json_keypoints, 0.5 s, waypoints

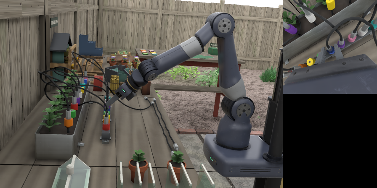R 618 -12 80, 68 -19 -71, -29 -96 -1, 29. Base. Camera 626 1259 472, -11 -96 -26, -99 9 7
{"arm": {"points": [536.6, 11.4, 165.2, 625.0, 11.7, 80.4, 610.8, -35.4, 79.8]}, "base": [0.0, 0.0, 0.000]}

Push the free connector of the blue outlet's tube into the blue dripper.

{"arm": {"points": [517.1, 17.2, 175.8, 605.1, 17.0, 90.7, 590.9, -30.1, 90.3]}, "base": [-0.1, -0.2, 0.000]}
